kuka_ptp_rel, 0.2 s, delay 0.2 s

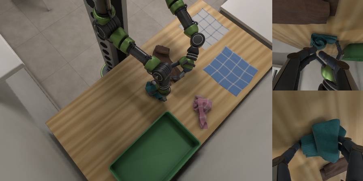R joints 8 -12 97 -11 -60 -154, 392 -275 810, -20 11 -97, -84 50 23, 97, tips 0 -58 146, 12 57 147, -12 57 147. L joints -30 10 67 64 -47 162, 409 -176 871, -45 -65 -62, 82 -57 0, 3, tips 0 11 146, 12 -10 146, -12 -10 147. Torso joints 744. Base. Camera 441 -624 1750, -16 29 -94, 86 51 1

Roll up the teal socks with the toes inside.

R: PTP_REL {A1 0.76, A2 1.52, A3 -1.10, A4 1.18, A5 -2.06, A6 -1.37}
R: GRIP(70.6)
R: SET_thumb({thumb_x 0.0, thumb_y 5.3, thumb_z 0.0})
R: SET_index({index_x 0.0, index_y -4.7, index_z 0.0})
R: SET_middle({middle_x 0.0, middle_y -5.1, middle_z 0.0})
L: PTP_REL {A1 0.01, A2 0.03, A3 -0.05, A4 0.01, A5 0.00, A6 -0.02}
L: GRIP(4.0)
